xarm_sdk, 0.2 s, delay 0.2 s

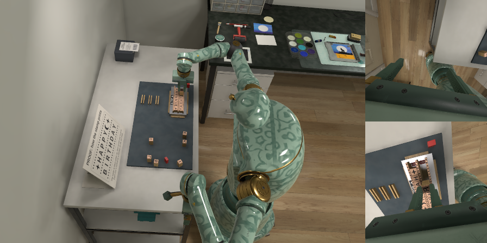R 444 -387 918, 0 0 -100, -100 -8 0, 19. L 349 307 1011, 0 -1 -100, 0 -100 1, 110. Base. Camera 397 752 2165, 1 -59 -80, -99 -11 7
right.set_servo_cartesian([444.1, -386.7, 917.9, -179.7, 0.1, -85.2])
right.set_gripper_position(145)
left.set_servo_cartesian([348.5, 306.8, 1011.2, 179.7, -0.2, 0.2])
left.set_gripper_position(850)
base.move(0.0, 0.0, 0.0)

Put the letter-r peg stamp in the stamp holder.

right.set_servo_cartesian([444.1, -387.1, 903.0, -179.7, 0.2, -85.1])
right.set_gripper_position(0)
left.set_servo_cartesian([348.7, 306.9, 1011.0, 179.7, -0.3, 0.2])
base.move(0.0, 0.2, 0.0)
